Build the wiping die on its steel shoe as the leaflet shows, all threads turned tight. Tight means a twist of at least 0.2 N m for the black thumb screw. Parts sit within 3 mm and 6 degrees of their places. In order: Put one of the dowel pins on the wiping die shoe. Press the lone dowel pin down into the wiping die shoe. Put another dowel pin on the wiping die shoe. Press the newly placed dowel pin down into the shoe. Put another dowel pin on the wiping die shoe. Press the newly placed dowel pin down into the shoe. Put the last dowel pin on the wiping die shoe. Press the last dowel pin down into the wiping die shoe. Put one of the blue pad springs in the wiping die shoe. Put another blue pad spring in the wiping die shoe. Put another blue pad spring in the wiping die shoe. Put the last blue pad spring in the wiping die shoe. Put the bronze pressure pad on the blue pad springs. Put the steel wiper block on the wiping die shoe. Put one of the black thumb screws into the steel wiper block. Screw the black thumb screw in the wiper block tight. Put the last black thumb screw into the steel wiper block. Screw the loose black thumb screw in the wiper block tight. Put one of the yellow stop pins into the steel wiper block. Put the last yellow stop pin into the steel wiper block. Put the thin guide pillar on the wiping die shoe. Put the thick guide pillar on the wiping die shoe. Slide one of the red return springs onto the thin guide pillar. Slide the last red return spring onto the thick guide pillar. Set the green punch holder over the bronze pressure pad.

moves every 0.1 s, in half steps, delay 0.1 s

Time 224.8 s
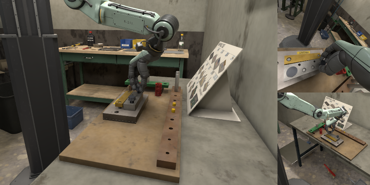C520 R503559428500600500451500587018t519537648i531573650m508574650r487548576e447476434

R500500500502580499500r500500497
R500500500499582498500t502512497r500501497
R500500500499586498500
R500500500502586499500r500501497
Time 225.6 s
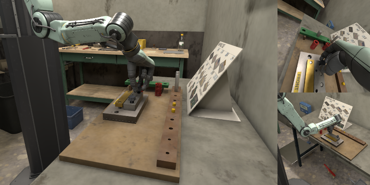C520 R503559428500600500570500572017t519537649i532573650m508574650r487550569e410502443

R500500500500570500500
R500500500500566500500t502512497r500502500
R500500500499562498500
R500500500499558498500
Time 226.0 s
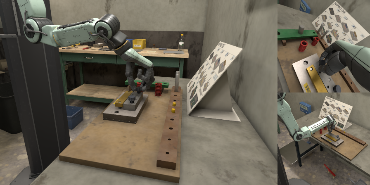C520 R503559428500600500598500518017t519537649i532573650m508573650r487551567e395507453

R500500500500556500500
R500500500500556500500
R500500500500554500500
R500500500498552501500
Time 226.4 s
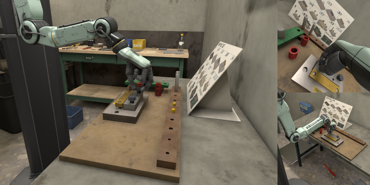C520 R503559428500600501598500480017t519537649i532573650m508573649r487552568e391508456

R500500500498554501500
R499500498500556500500
R499500498500556500500
R500500500500560500500
